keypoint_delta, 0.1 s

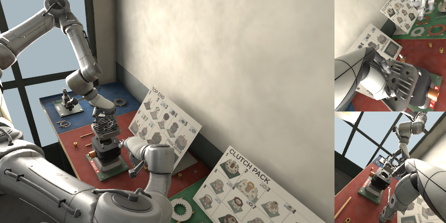R -76 661 605, -20 94 28, -55 -34 76, 74, tips 9 -10 133, 16 112 134, 7 47 81, -11 43 71. L -203 683 818, -1 100 0, -100 -1 -1, 27, tips 14 -20 134, 16 -77 135, 7 -49 67, -11 -47 60. Base. Camera 1757, 6 58 82, 99 -11 0

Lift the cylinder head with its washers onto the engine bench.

R499500501498498502503501496t500500500i500500500m499500500r500500500 L493486540515499500485499500t501477495i503522494m500501501r500500500 B500500500
